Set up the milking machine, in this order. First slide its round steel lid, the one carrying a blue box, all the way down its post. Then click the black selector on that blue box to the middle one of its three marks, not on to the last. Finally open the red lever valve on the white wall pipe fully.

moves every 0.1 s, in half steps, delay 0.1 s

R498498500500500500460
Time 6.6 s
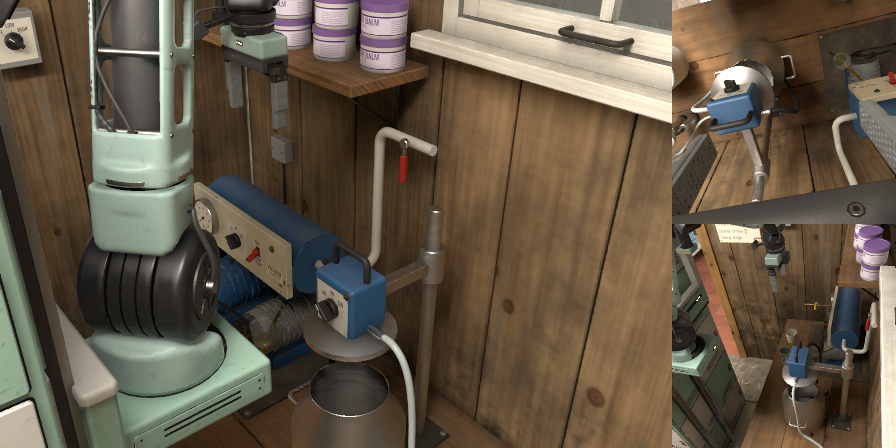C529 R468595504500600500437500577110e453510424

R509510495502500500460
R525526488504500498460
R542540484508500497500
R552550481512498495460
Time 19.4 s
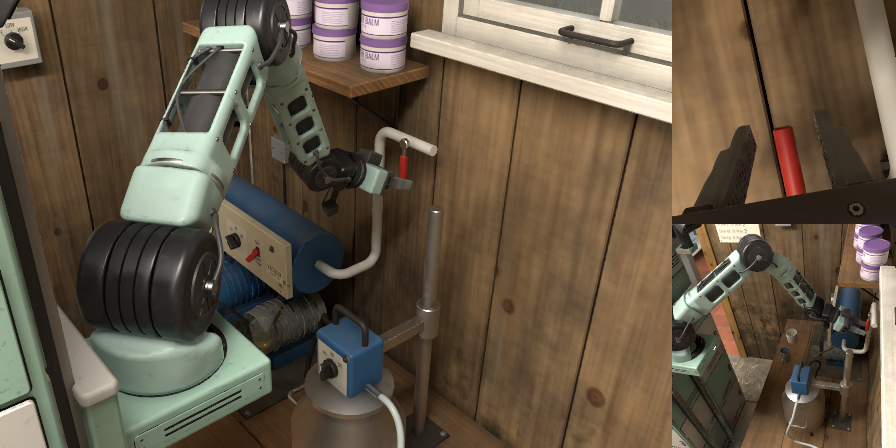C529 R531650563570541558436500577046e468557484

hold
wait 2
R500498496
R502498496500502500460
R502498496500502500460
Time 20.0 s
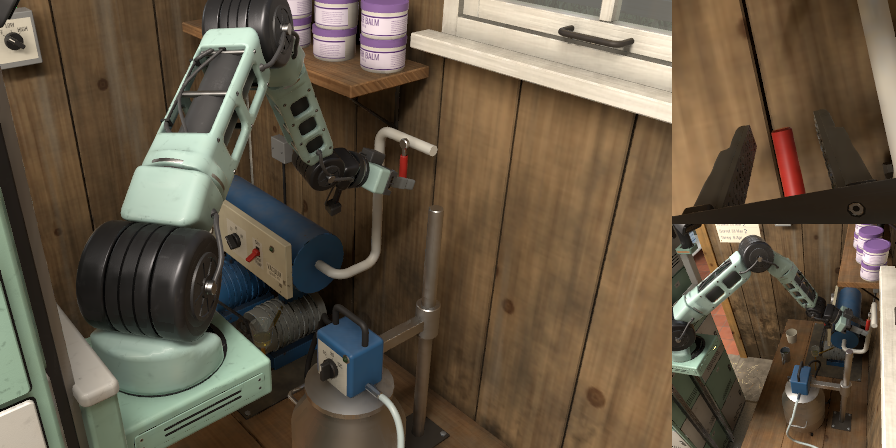C529 R532650563570541558436500577046e469557484

R498498498500500500460
R498498498500500500462
hold
hold
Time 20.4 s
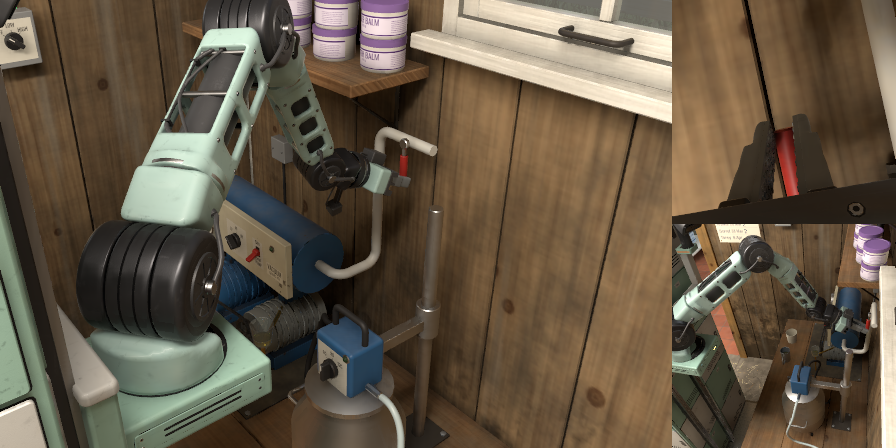C529 R532651563571541558437500577016e469557484

R500496496498500498500
R505496490489500491500
R512496483478500480500
R521492470463500469500
R530486460450502457500
R532478457440502450500
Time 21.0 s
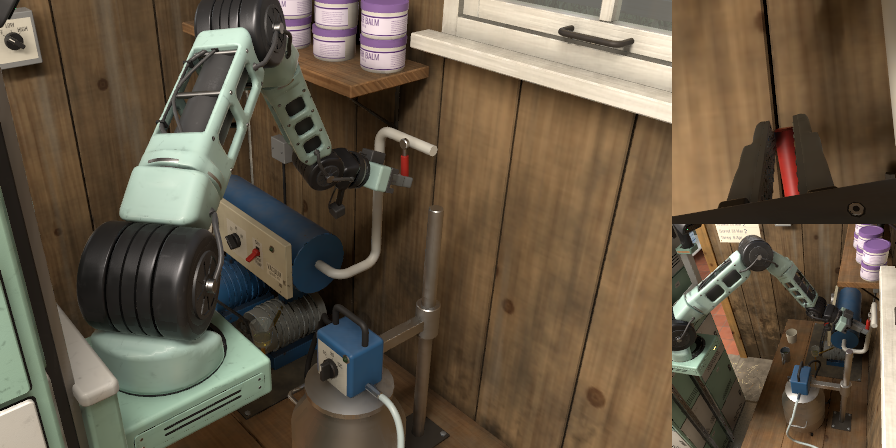C529 R534650561574541553437516576016e465558485

R532470455437502446500
R532462457435502444500
R530456460435502444500
R523450466439502444500
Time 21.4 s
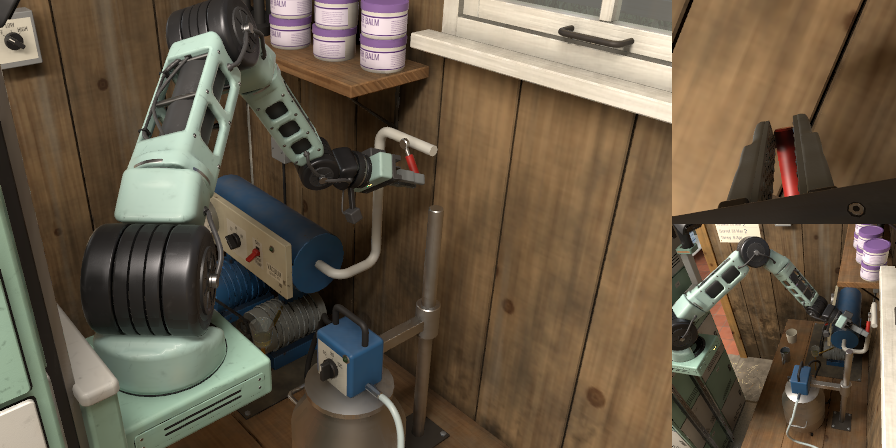C529 R540646554586533538450563559016e455562488

R521446472439502444500
R514446477442502449500
R509446485448500451500
R505452490456500458500
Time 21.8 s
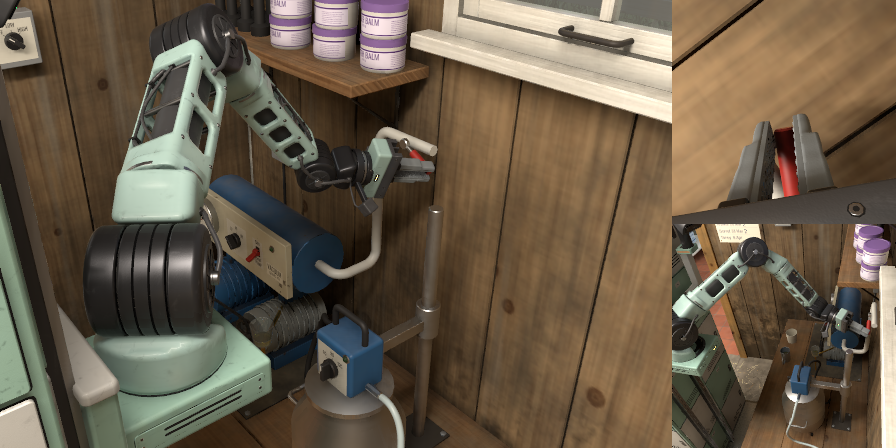C529 R544638549595516528476594526016e449566490

R503456494463500463500
R500464496471500469500
R498466498478500476500
hold
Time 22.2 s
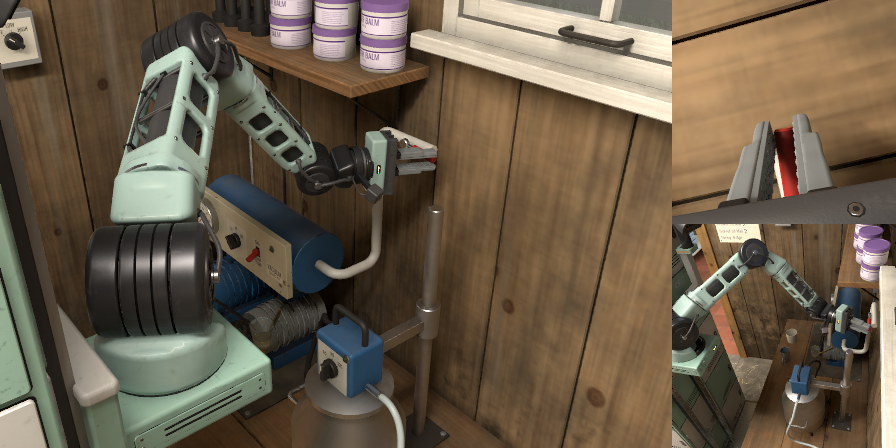C529 R545632548597502526498600499016e445569491

R498484500497500492500
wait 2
R498492498502500496526
R498494498506500499500
R498494498506500499500
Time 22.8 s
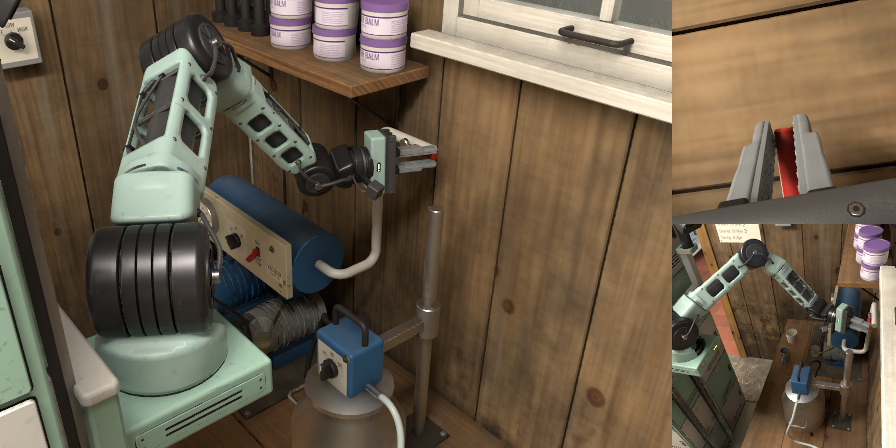C529 R545631548597500526502600495016e445569491

hold
hold
R494508495
R483506486
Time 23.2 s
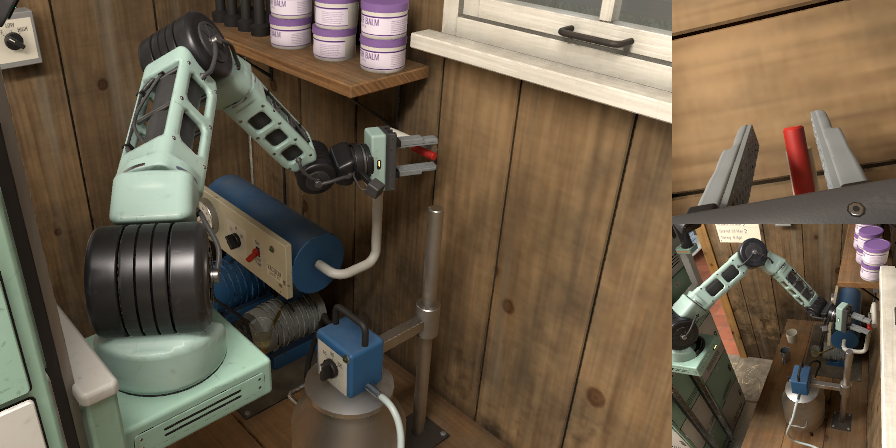C529 R545629548597499526502600498042e445569491

R470502475
R455500466
R450500457
R446500457
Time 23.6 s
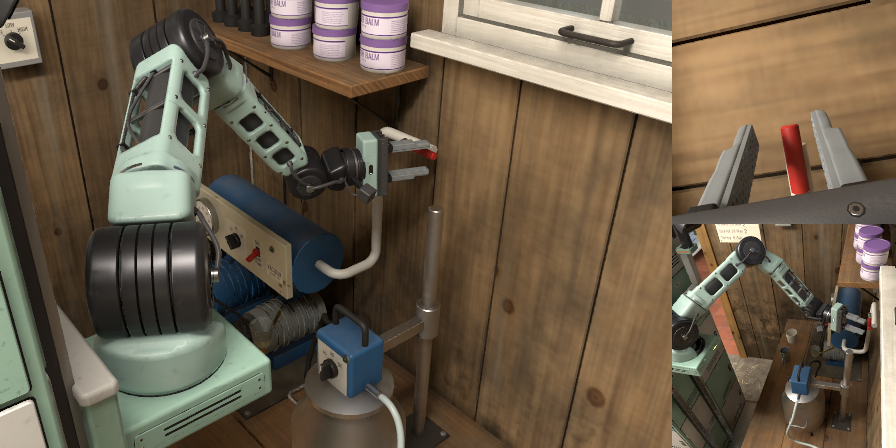C529 R540630544597499526502600498042e441567490

R450498457
R457498464
R465498469
R480498482
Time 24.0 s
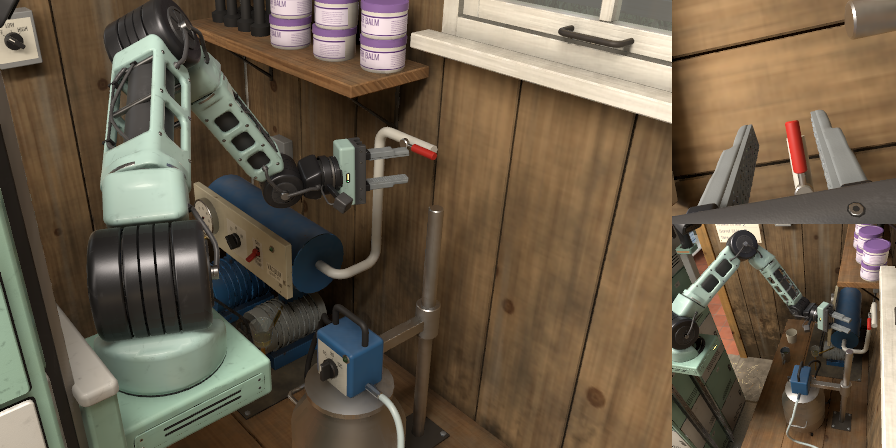C529 R530630536597499526502600497042e434562487

R491498493
hold
hold
hold
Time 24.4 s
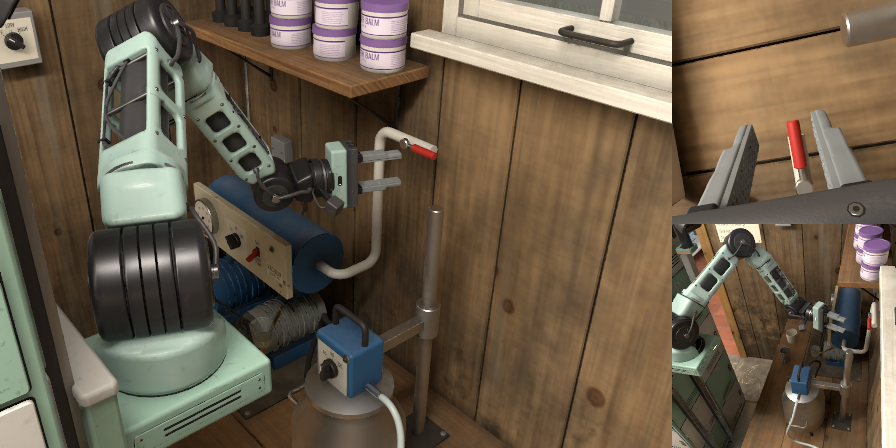C529 R527630534597499526502600498042e432561486

hold
hold
hold
hold
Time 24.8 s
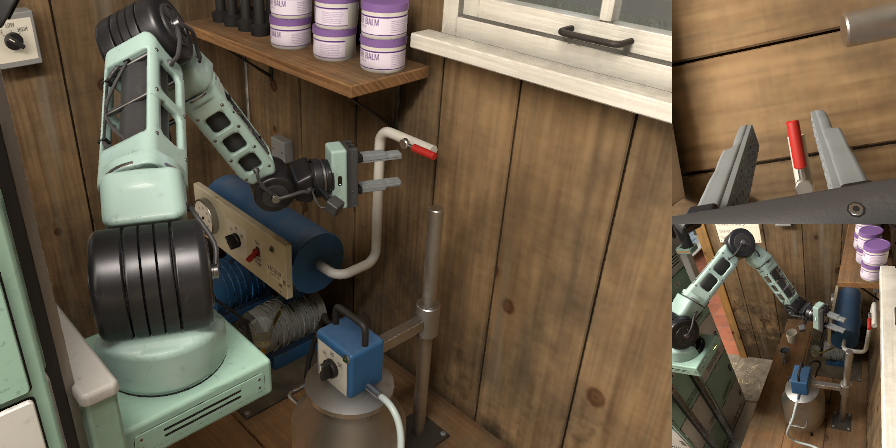C529 R527630534597499526502600497042e432561486

hold
hold
hold
hold
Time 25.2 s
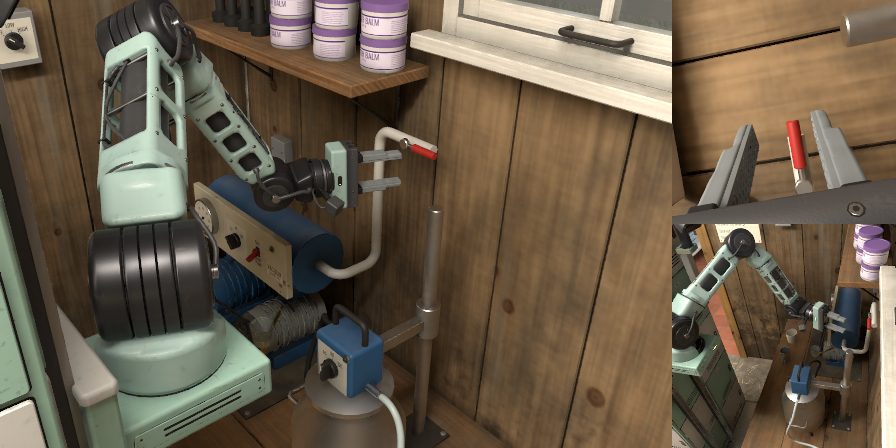C529 R527630534597499526502600497042e432561486

done
